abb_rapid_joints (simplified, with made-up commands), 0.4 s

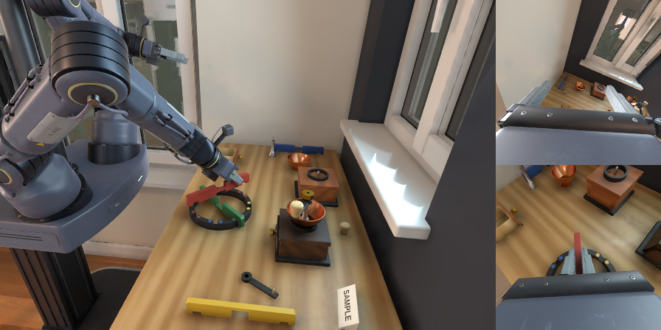R joints 4 52 33 116 51 -24 85, 481 52 89, 47 49 -73, 72 -69 0, 11. L joints 91 -52 -8 145 74 82 83, 251 342 377, 96 15 -24, 20 -95 24, 110. Torso joints 514. Base. Camera 584 -686 529, -8 88 -47, 99 11 3
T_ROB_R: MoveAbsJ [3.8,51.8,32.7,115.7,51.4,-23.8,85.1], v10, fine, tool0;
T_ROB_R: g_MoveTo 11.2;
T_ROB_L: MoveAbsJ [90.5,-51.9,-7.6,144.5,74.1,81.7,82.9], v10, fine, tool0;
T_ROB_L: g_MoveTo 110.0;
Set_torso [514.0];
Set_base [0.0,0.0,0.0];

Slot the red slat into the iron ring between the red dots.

T_ROB_R: MoveAbsJ [4.0,52.6,33.0,115.6,50.6,-24.3,85.5], v10, fine, tool0;
T_ROB_R: g_MoveTo 0.1;
T_ROB_L: MoveAbsJ [90.5,-51.9,-7.7,144.5,74.1,81.7,82.8], v10, fine, tool0;
Set_base [-0.1,0.0,0.0];
